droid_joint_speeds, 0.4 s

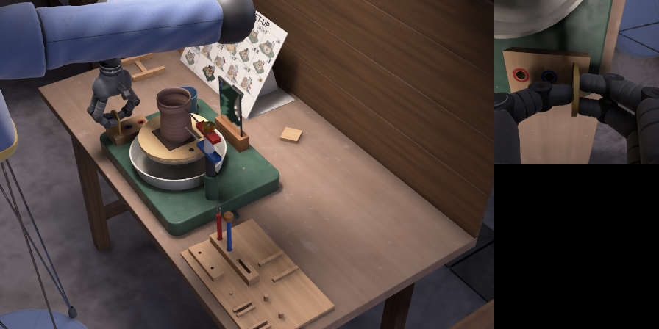R joints 83 8 -111 114 -67 -15 12, 495 136 882, -3 8 -100, -100 -4 3, 1, tips 0 -14 158, 15 10 159, -15 9 159. Torso joints 844. Base. Camera -59 -1430 2106, 41 64 -65, 84 -54 0

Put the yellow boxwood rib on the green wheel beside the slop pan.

[0.04, -0.12, -0.03, -0.06, -0.09, 0.08, 0.09, 1.00, 0.000, 0.000, 0.000, 0.000, 0.000, 0.000, 0.000, 0.000, 0.000, -0.004, 0.000, 0.000, -0.002]
